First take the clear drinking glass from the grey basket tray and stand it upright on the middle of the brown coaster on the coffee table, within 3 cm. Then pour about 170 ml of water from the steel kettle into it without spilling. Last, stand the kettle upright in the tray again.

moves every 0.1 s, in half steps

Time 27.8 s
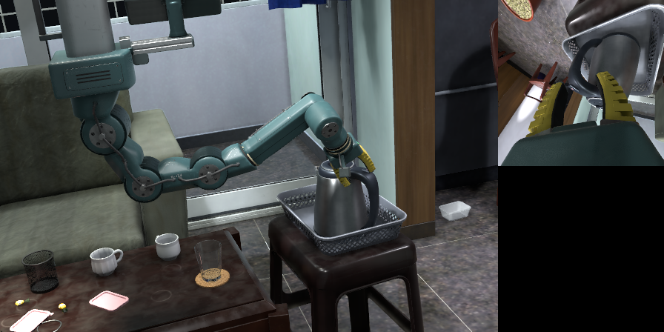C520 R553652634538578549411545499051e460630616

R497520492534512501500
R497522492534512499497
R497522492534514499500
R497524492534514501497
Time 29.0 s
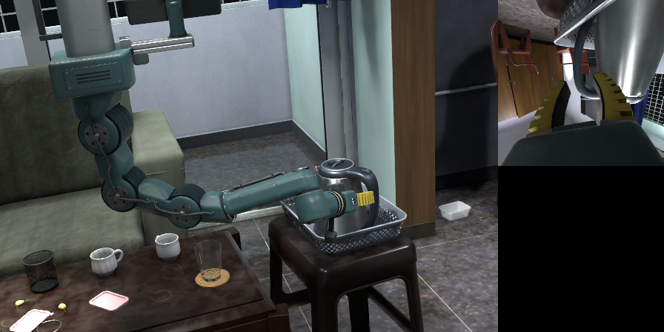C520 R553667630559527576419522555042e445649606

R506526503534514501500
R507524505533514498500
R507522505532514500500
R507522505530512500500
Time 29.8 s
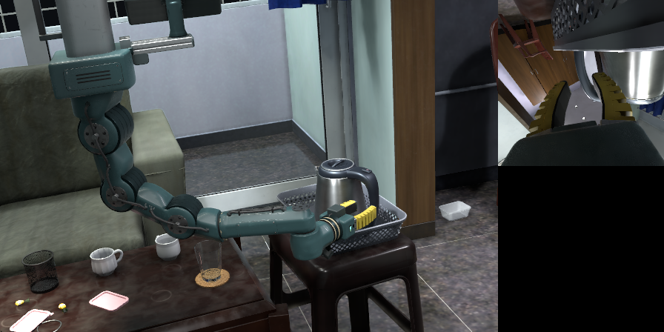C520 R555675632570501571429499570042e441656605

hold
R500500500
hold
R503500506
R512498516500500498500
R521498525
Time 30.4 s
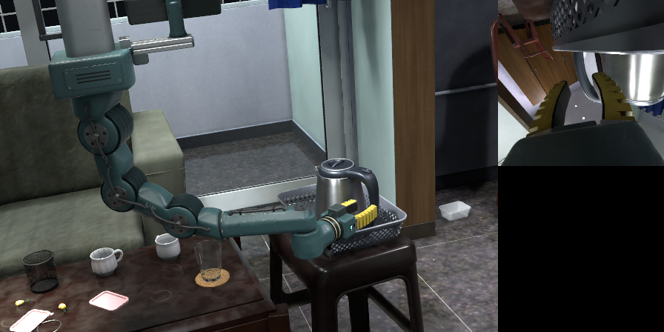C520 R556675633570500571429500570042e442656606

R526498530
R526498530
R523500527
R519500521
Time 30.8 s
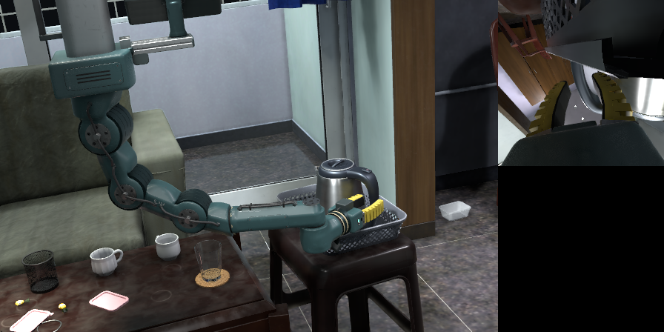C520 R561674640570500571429500570042e448653607

R516500516500500500500
R513500512
Re504504503
hold
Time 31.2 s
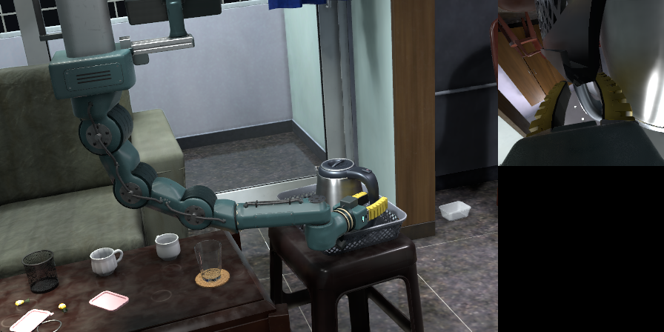C520 R564674642570500571429500570042e450653608

hold
R500498500500500500460
R502500500500500500460
R500500500500500500460
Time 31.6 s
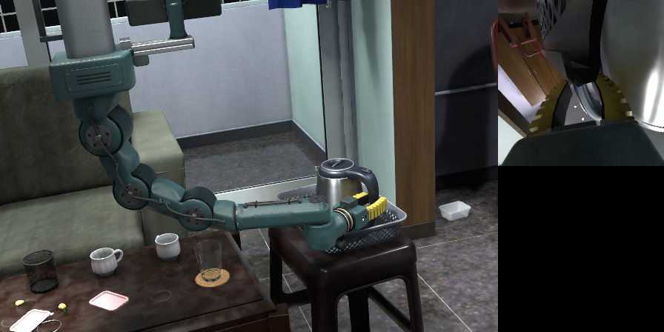C520 R564674642570500571429500570031e450653608

hold
hold
hold
hold
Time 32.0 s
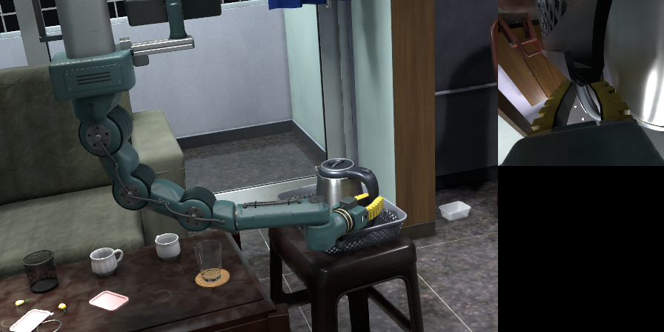C520 R564674642570500571429500570018e450653608

hold
R502496502504500503500
R502490502507500505500
R504480503513500512500
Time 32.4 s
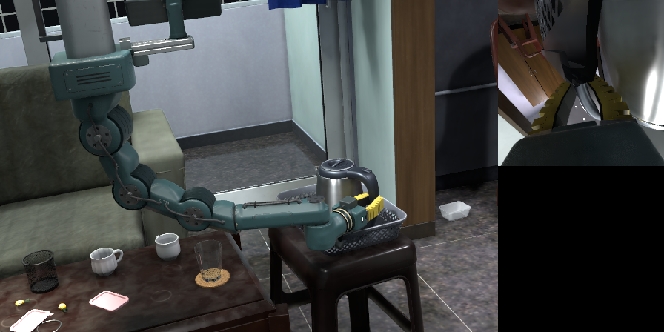C520 R564674642570500571429498570018e450653608

R504466503516500516500
R506446501516500514500
R506430499513500510500
R504422499511500508500
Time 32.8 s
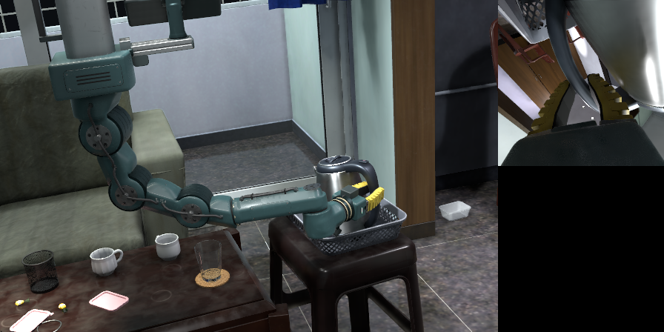C520 R564665642570501571430486570025e449651609

R502422502
R503422504509500505500
R504426503509500507500
R504440499
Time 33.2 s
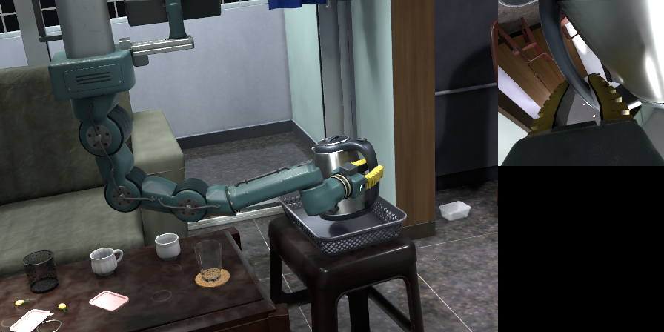C520 R564649642570500571430482569025e447647610

R502460498
R502480500
R502488502507500505500
hold
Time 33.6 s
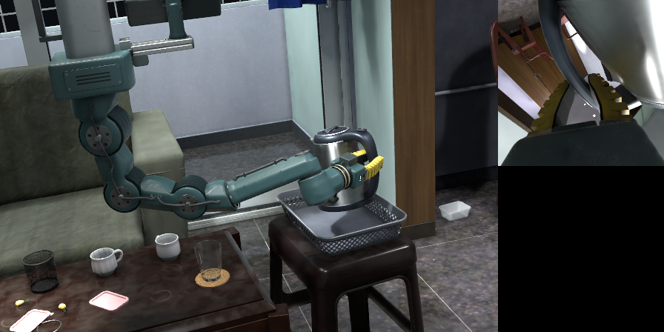C520 R564645642570500571430482569025e447645610

R502494500507500505500
R502496500507500505500
R502496500507500507500
hold
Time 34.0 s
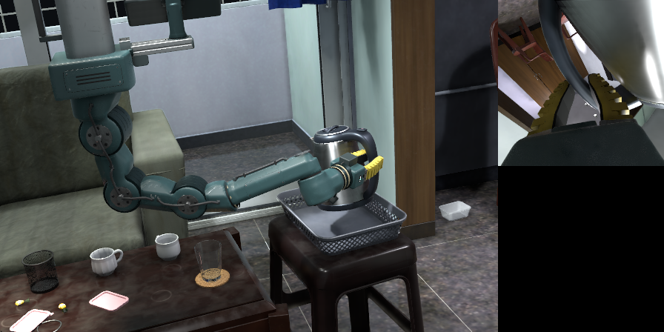C520 R564645642570500571430480569025e447645610

R504494501
R502496500
R493494493
R482494485506500503500
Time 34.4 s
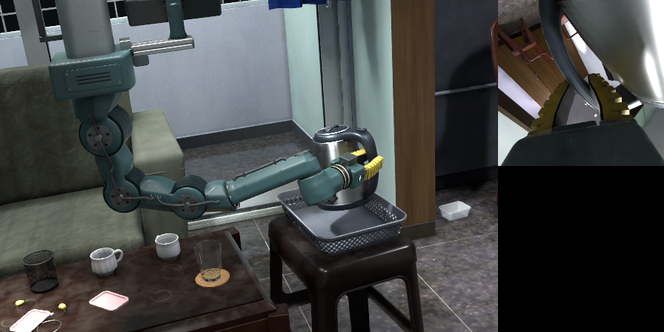C520 R563644642570500571430480569025e447646610

R463494475504500501500
R446492464502498500500
R435490459500498500500
R431488454500498498500
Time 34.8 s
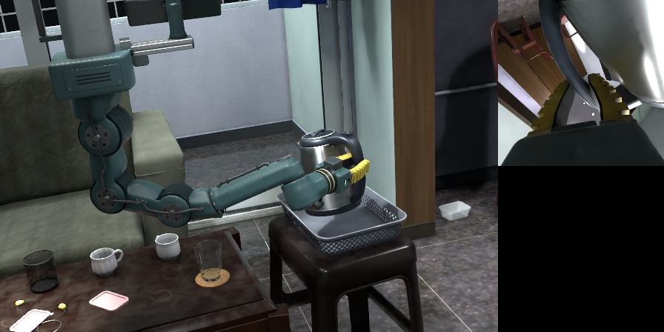C520 R552643634570500571430484569025e437649608

R430488452500498498500
R430488452500498498500
R430490454500498498500
R430494454500498498500
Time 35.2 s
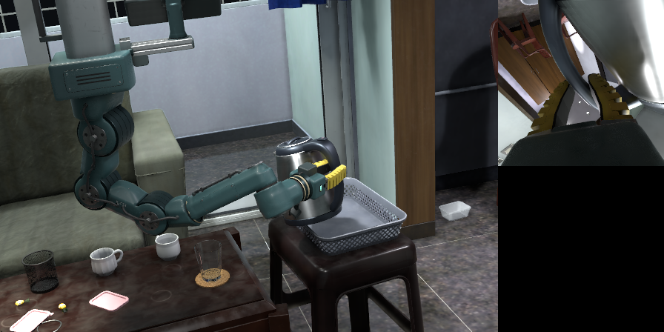C520 R536642624570500572428489569025e424653607

R431498454500498498500
R431502454500498498500
R433508457500498498500
R435516459500498498500
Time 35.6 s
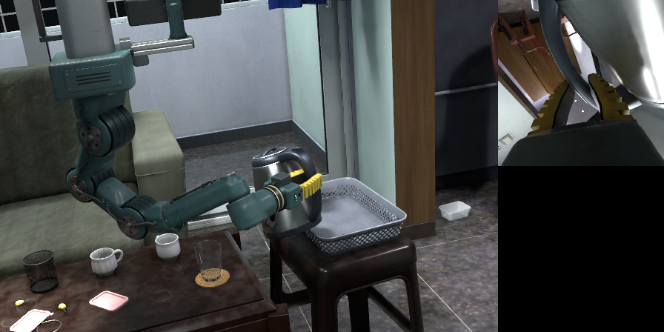C520 R520643613569500572428495569025e414655607

R439524459500498498500
R443532462500498498500
R444536466498498498500
R443536474497498496500
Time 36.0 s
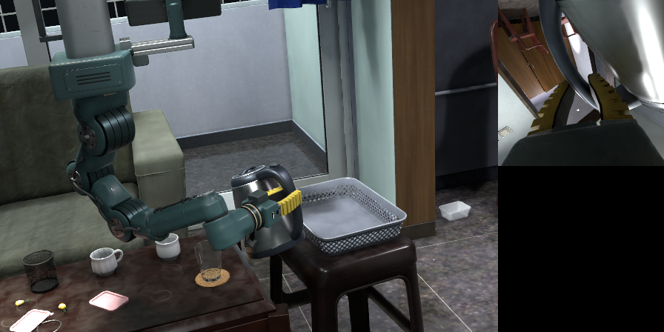C520 R506649605568500573427502568025e407657610

R448530493493498491500
R458522512488500486500
R467512524486500484500
R472504528486498482500
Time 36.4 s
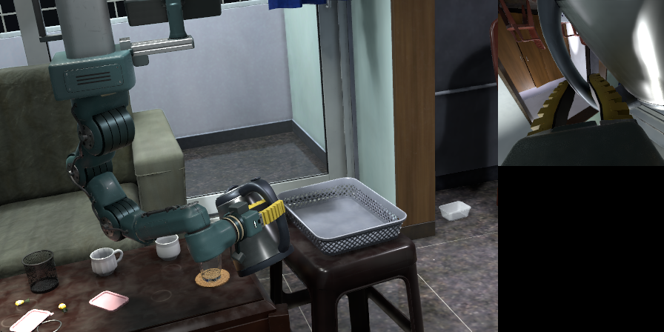C520 R496655606568500573428520567025e400658615

R474496527486498482500
R474494525484500482500
R474492525484500482500
R474492525484498482500
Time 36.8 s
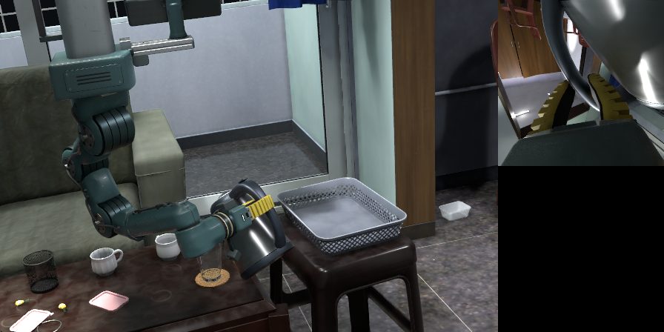C520 R490654612568500573433541562025e394658621

R479492521483498479500
R481492520483500479500
R481492520483500479500
R481492518483500479500
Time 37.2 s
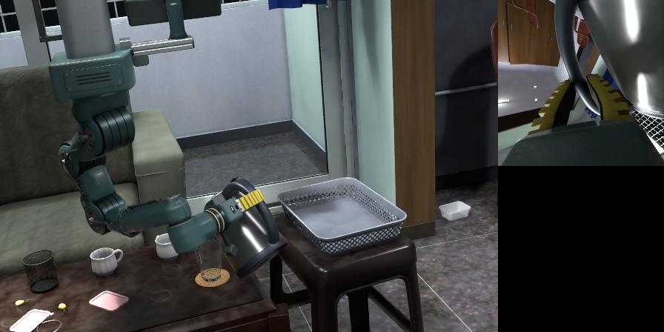C520 R485653616568500573442561554020e389657625

R484494516484500482500
R486494514486500484500
R490494511491498489500
R493494507495498493500
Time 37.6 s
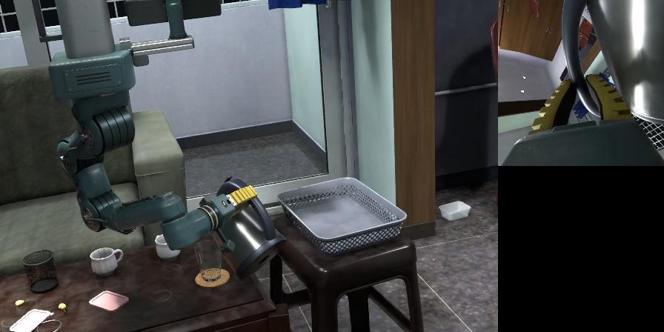C520 R482653619568500574450573546018e386657628

R498496502499500496500
hold
R502496500
R502496500500500500500
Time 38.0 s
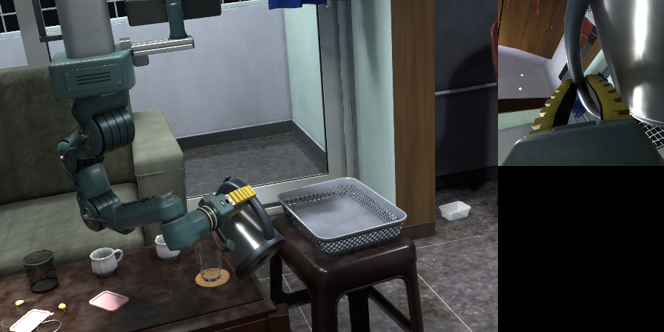C520 R481653620568499574452575545018e386657628

hold
R502496500500500500500
R500496502500500500500
R498496502499500496500
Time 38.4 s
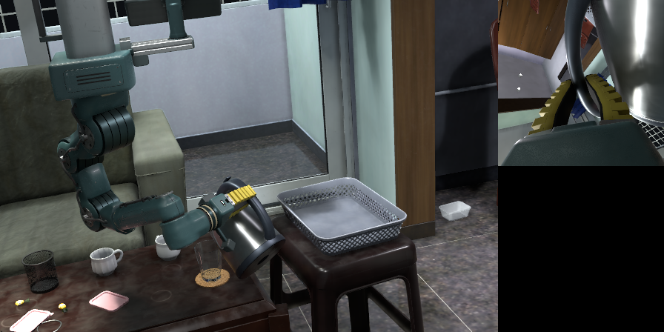C520 R481653620568500574453576544018e386657628

R496496503497500494500
R493496507493500493500
R488496511491500491500
R486496512491498491500
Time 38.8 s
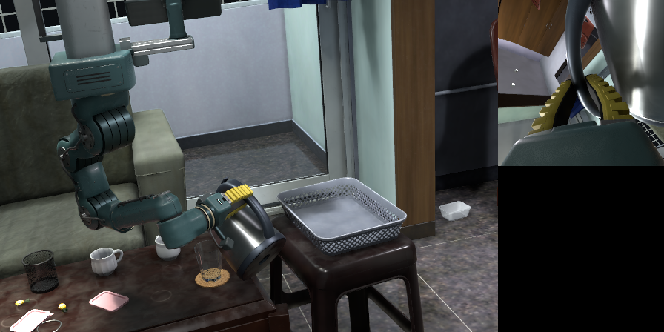C520 R480653621568500573458582539018e384656630

R488496513491498491500
R488496511491500489500
R488496513491500489500
R486496514491500489500
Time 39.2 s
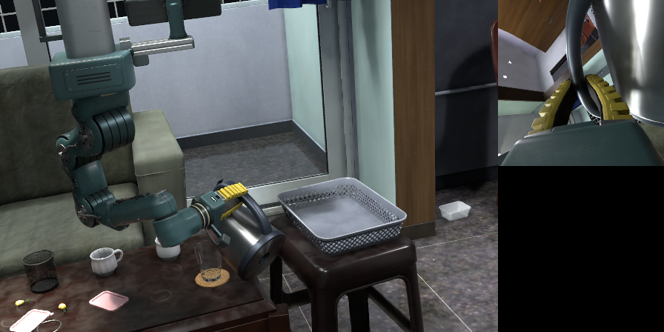C520 R477653624568500574465588532017e381655633

R486496514491498489500
R488494513491498491500
R493496509493500491500
R495496505
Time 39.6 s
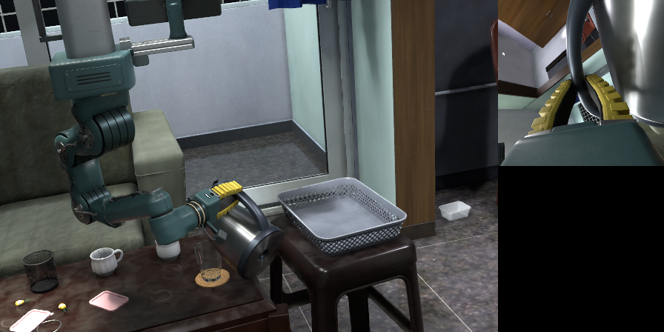C520 R474653626567500574471592526017e378654635

hold
hold
R502496498498500498500
hold
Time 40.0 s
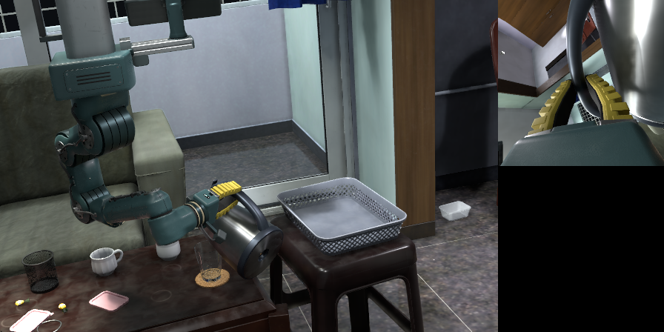C520 R473653627567500574472592526018e378654636

R502496500
hold
hold
hold
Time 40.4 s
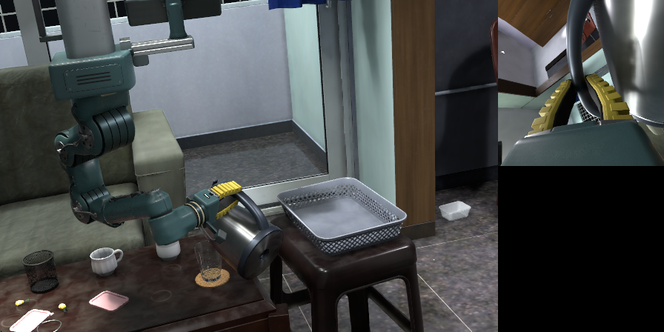C520 R473653627567500574472592526017e378654636

hold
hold
hold
hold
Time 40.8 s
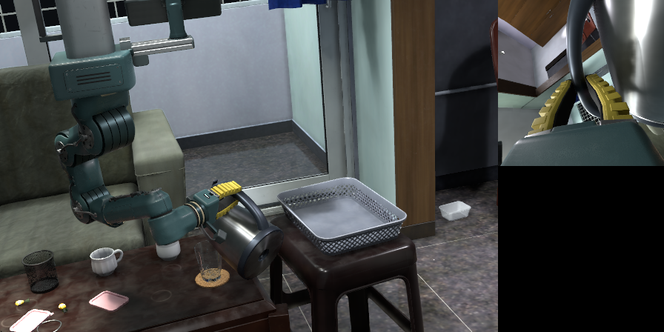C520 R473653627567500574472592526017e378654636

hold
hold
hold
hold
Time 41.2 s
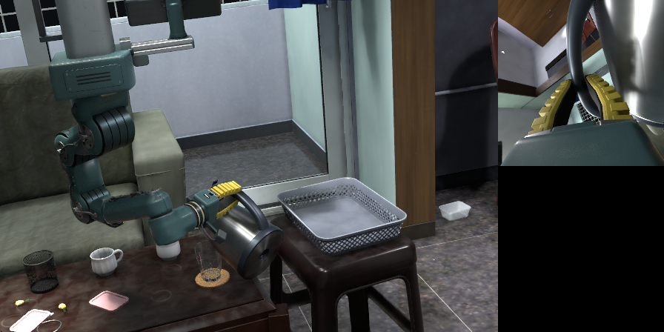C520 R473653627567500574472592526017e378654636

hold
hold
hold
hold
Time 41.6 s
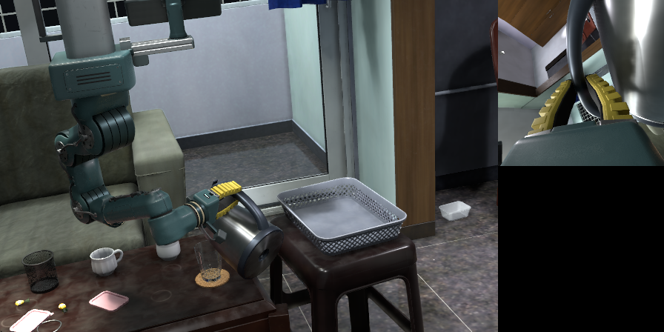C520 R473653627567500574472592526017e378654636

hold
hold
hold
hold
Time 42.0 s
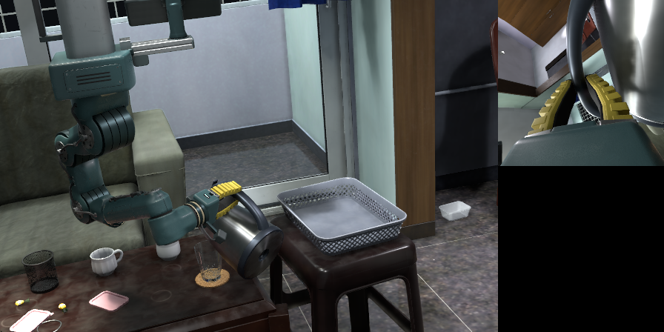C520 R473653627567500574472592526017e378654636

hold
hold
hold
hold
